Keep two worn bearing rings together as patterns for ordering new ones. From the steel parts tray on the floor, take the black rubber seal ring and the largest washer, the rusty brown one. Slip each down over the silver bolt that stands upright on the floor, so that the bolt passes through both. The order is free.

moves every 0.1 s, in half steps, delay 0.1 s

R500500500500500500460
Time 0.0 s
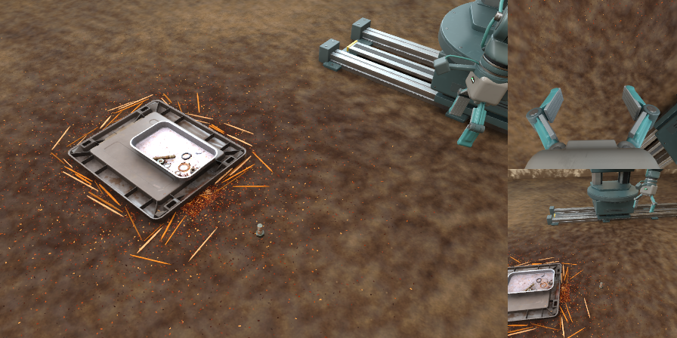C544 R597659440477597498515506599096e622596462

R493500502498504499460
R481502508497510498460
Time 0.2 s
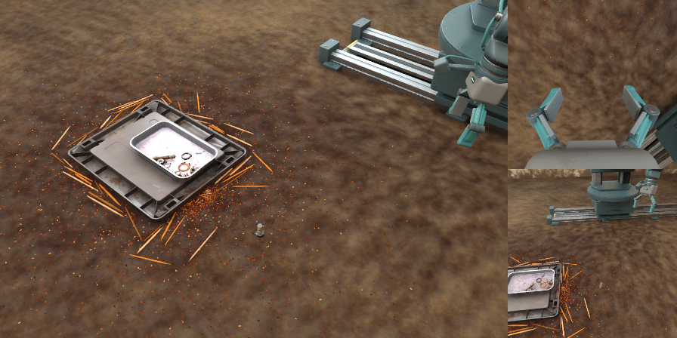C544 R597659440477597498515506599096e622596462

R462504517492520497460
R445506523489530494460
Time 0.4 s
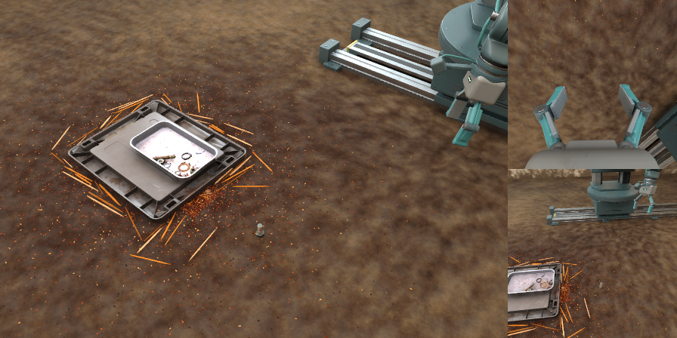C544 R596660441478597497518507598079e621596462

R426508532484544491465
R410510539478560489500
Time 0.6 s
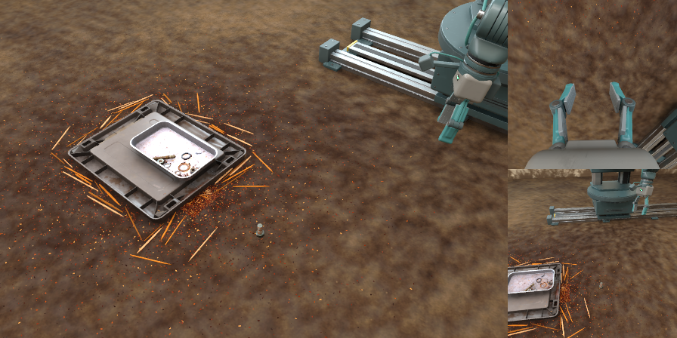C544 R591660443479598496528510596051e617596464

R401510545475572486500
R399510547474582485500
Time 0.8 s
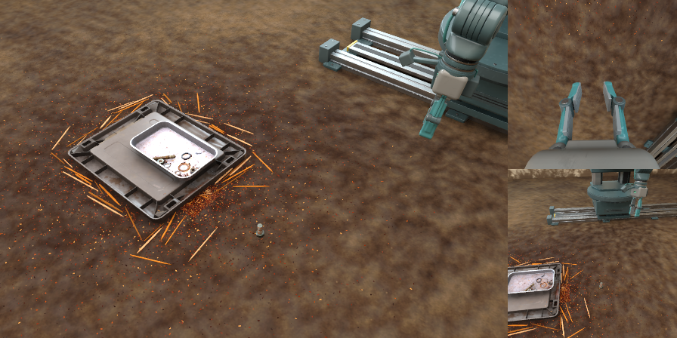C544 R580661448483598492551516585038e605597470

R402512543473586482500
R407512543473586479500
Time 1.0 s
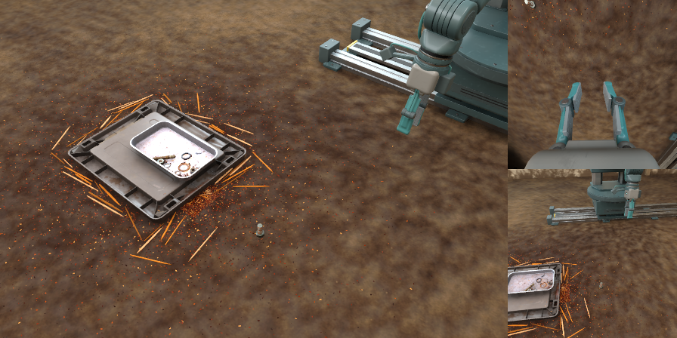C544 R574662451485598489567518572038e601598472

R414512540473586479500
R419510537476586479500
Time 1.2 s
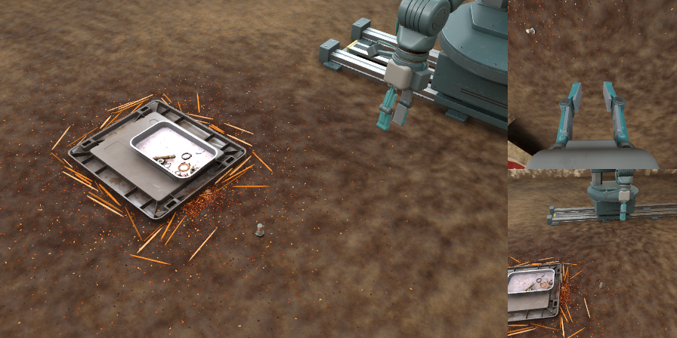C544 R565663455488598484584518550038e593599477

R423510535476588479500
R426510532475588476500
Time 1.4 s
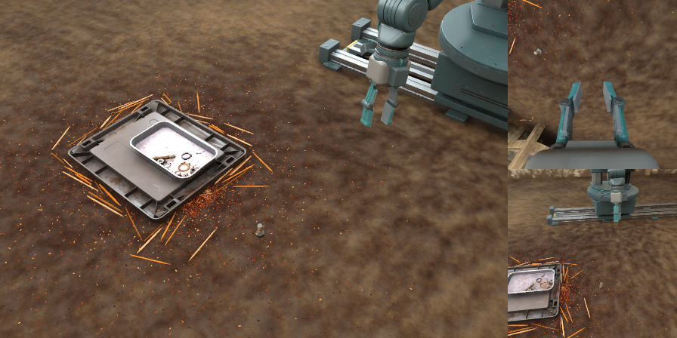C544 R558664458490597480596515525038e585600482

R429510531475586476500
R431510528475586476500
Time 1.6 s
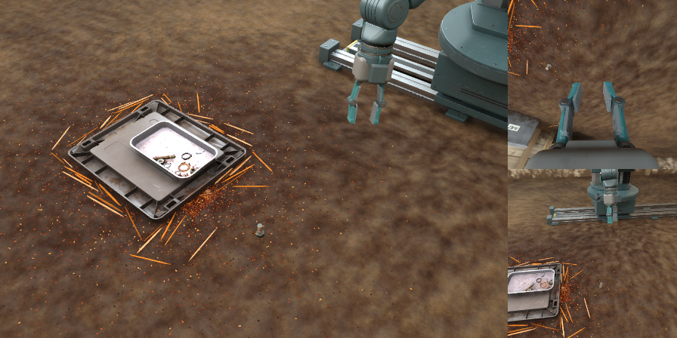C544 R552665461491596475600509498038e579602486

R432510526475586473500
R433508525475586473500
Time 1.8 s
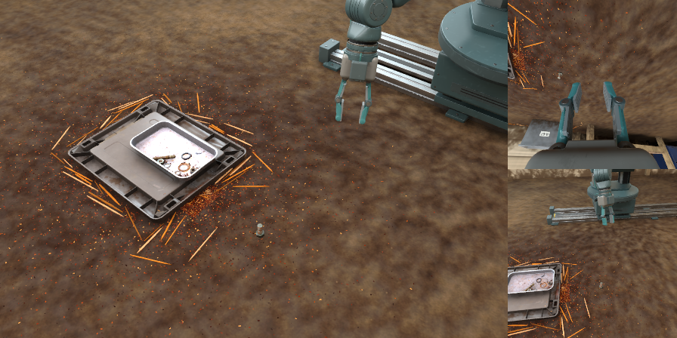C544 R546666463491595470596501472038e573603490

R435508523475586471500
R435506523475584471500
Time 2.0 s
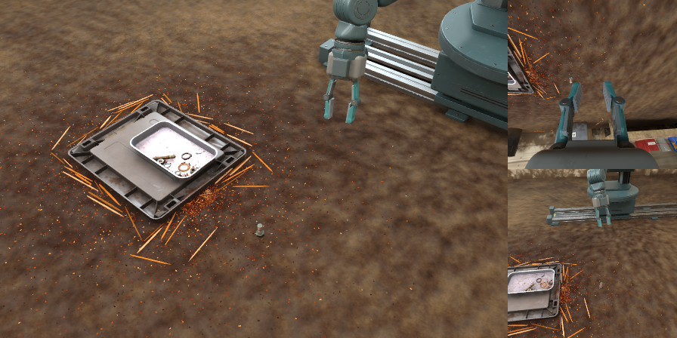C544 R540667465490593465585490448038e568605494

R434506520473584469500
R433506519473584469500
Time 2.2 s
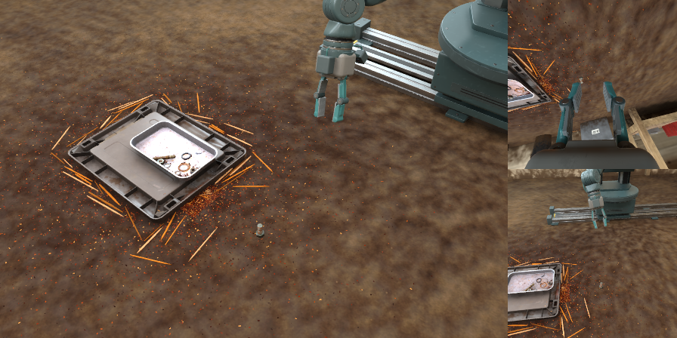C544 R534667467489591460568478430038e563606498

R433506519473584469500
R430506520473582467500
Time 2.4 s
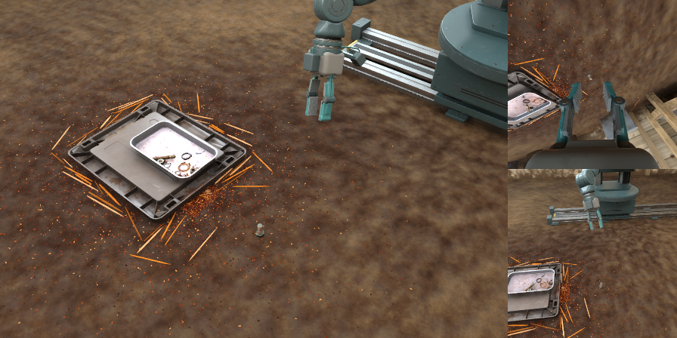C544 R527668469486588455539463416038e557609503

R431504518471582465500
R428504518469582464500
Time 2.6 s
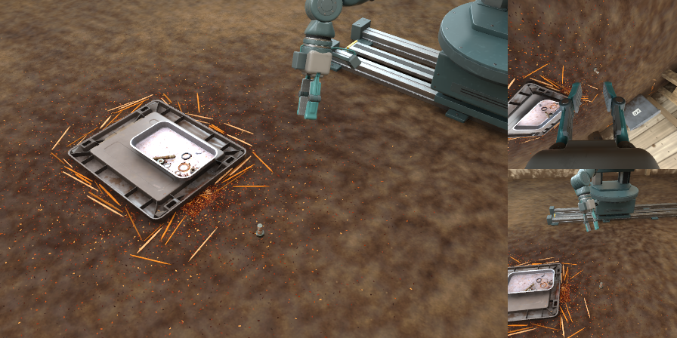C544 R522668471484586452520455413038e555610504

R428502518468582466500
R424502520468580466500
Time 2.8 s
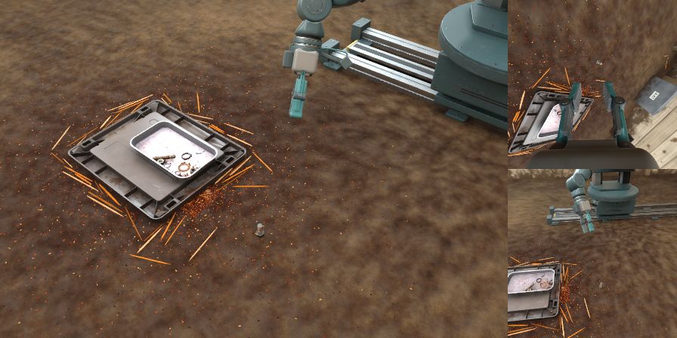C544 R516668472481584449493447416038e550611507

R424502520467580465500
R420502522465578463500
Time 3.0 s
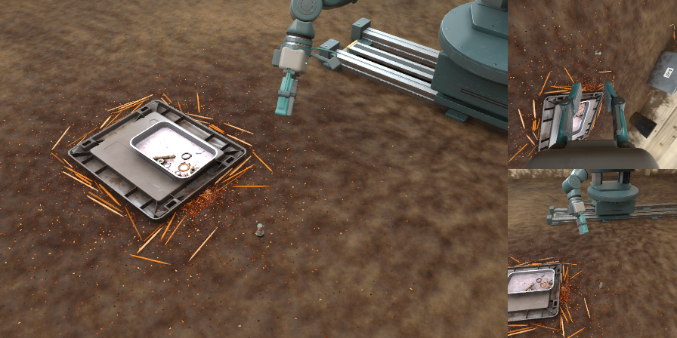C544 R509669474477581446467441426038e546613510

R420504522463578462500
R416504524462578464500
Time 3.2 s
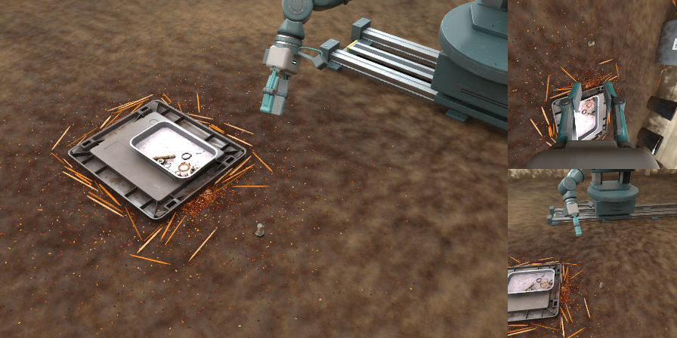C544 R502669476472578443445439443038e542615513

R413504525461576463500
R410502529461576463500
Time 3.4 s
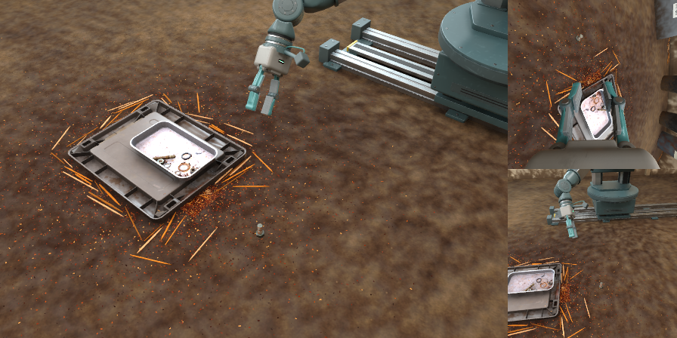C544 R495669478467574441427441466038e537617515

R406504531458574463500
R405504533456574462500
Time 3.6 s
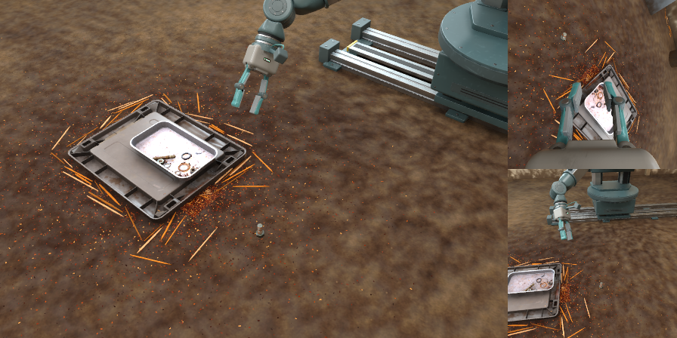C544 R487669481462571441415447490038e533619518

R399506537455574463500
R394506537452572464500
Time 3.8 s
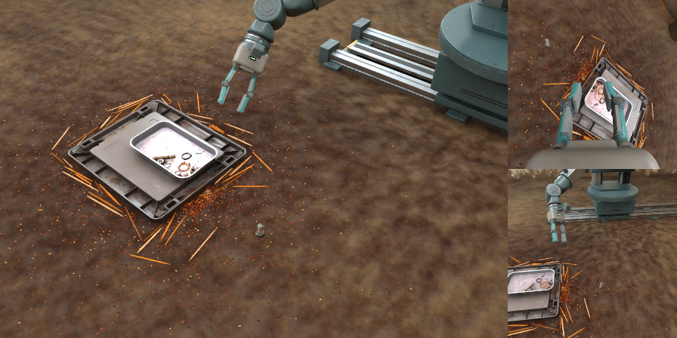C544 R479670484457568440411458517038e527621520

R394508540454566468500
R398508538459558471500
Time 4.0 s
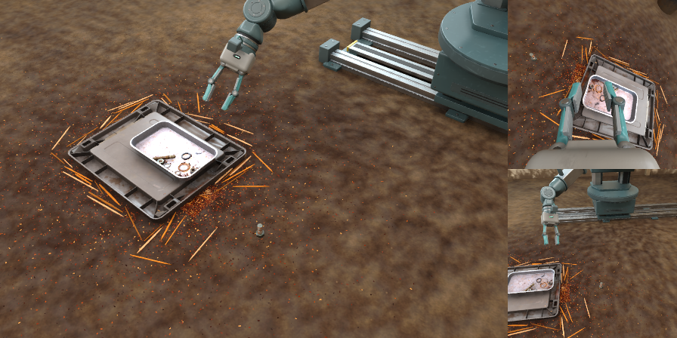C544 R469670487451564441413472541038e522624523

R412506533465548476500
R425504529473538482500
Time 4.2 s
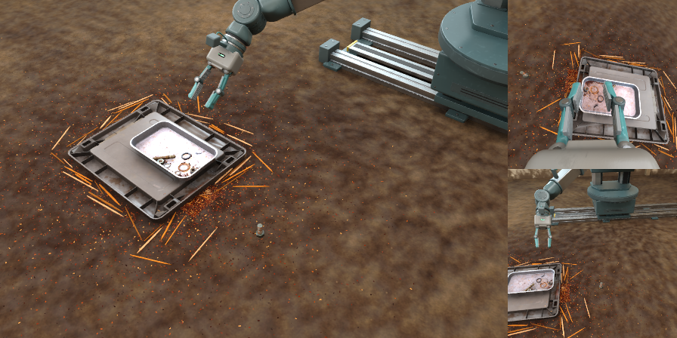C544 R460671490447561442420485558038e515626525

R445504523480526487500
R461504515486516492500
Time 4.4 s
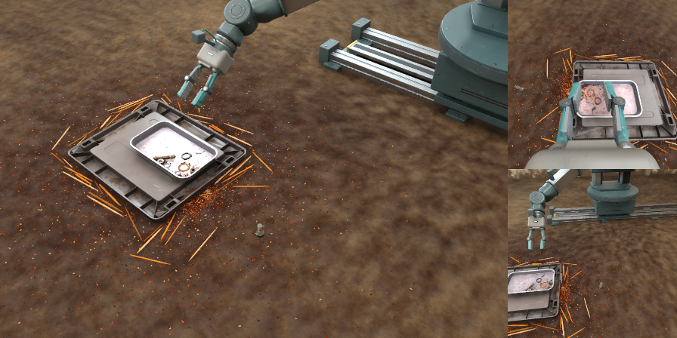C544 R454671493444560443426495567038e510628527

R476502509494510495500
hold
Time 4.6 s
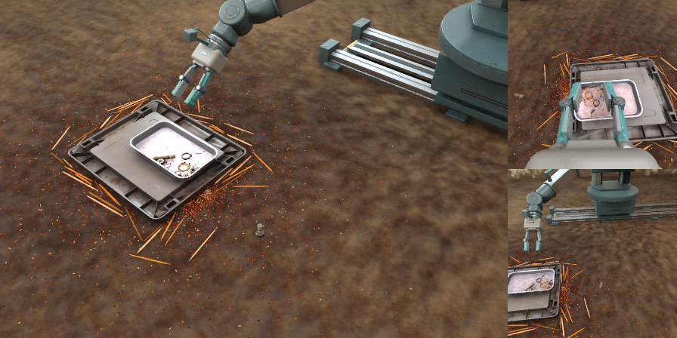C544 R451672494443559443429499571038e507629528

R496500502500502500500
R500500500
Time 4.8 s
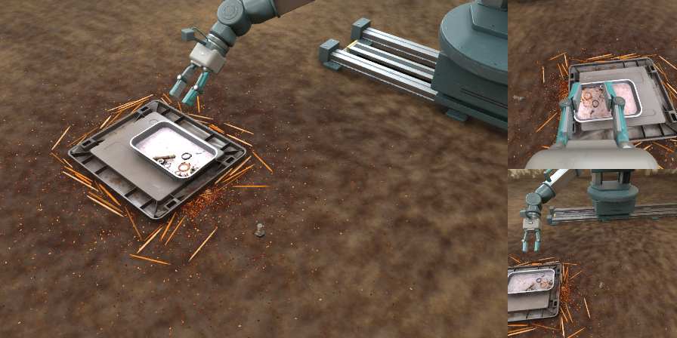C544 R450672494442559444430500572038e506629528

hold
hold
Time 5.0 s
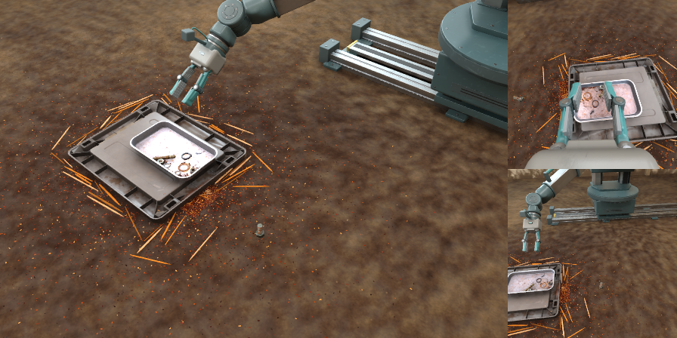C544 R450672494442559444430500572038e506629528

R500504500
R500514500e500514500
R500530500e500530500
